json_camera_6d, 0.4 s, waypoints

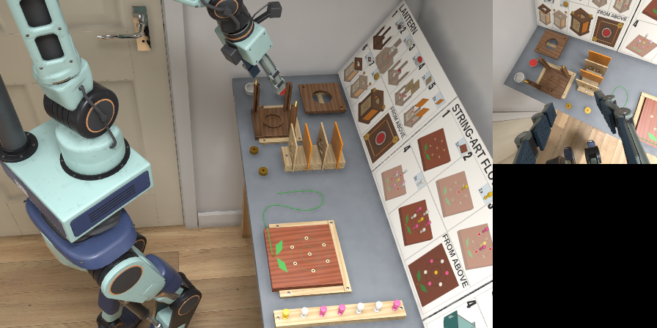R 43 -196 1173, 32 38 87, 69 54 -48, 68. Base. Camera 1061, 3 -66 -75
{"arm": {"position": [0.043, -0.196, 1.173], "rotation": [0.654, -0.751, 0.089, 0.688, 0.541, -0.484], "gripper": 0.068}, "base": [0.000, 0.000, 0.000]}

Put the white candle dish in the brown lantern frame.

{"arm": {"position": [0.055, -0.243, 1.314], "rotation": [0.561, -0.781, 0.275, 0.796, 0.418, -0.437], "gripper": 0.068}, "base": [0.000, 0.000, 0.000]}
